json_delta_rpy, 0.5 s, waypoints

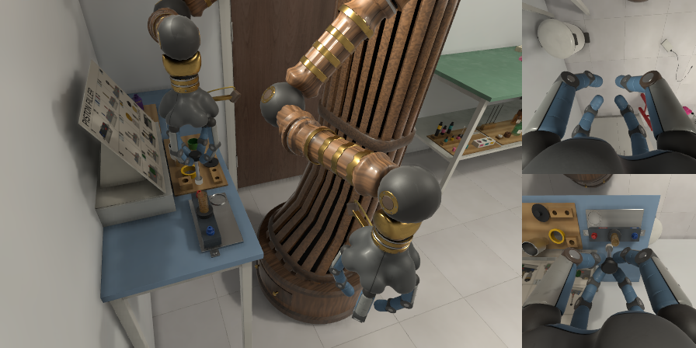R 579 84 1037, 0 -1 -100, 83 55 -1, 25, tips 0 -22 178, 23 0 178, 0 23 178, -22 0 178. L 416 546 924, -2 -2 -100, -86 -50 2, 40, tips 0 30 179, 30 0 179, 0 -30 179, -30 0 179. Base. Camera 775 732 1514, -40 -66 -63, -86 50 2

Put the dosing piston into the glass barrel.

{"right": {"position": {"x": 0.3, "y": 17.7, "z": -3.1}, "rotation": {"roll": 0.5, "pitch": -0.1, "yaw": 0.0}, "grip": 0.05, "thumb": {"thumb_x": 0.0, "thumb_y": 22.3, "thumb_z": -13.4}, "index": {"index_x": -32.8, "index_y": 0.0, "index_z": -21.3}, "middle": {"middle_x": 0.1, "middle_y": -34.8, "middle_z": -22.9}, "ring": {"ring_x": 34.7, "ring_y": 0.9, "ring_z": -22.9}}, "left": {"position": {"x": -0.1, "y": -0.3, "z": 0.0}, "grip": 0.21, "thumb": {"thumb_x": 0.0, "thumb_y": 0.3, "thumb_z": 0.1}, "index": {"index_x": 0.4, "index_y": -0.1, "index_z": 0.2}, "middle": {"middle_x": 0.0, "middle_y": -0.4, "middle_z": 0.2}, "ring": {"ring_x": -0.4, "ring_y": -0.1, "ring_z": 0.1}}}
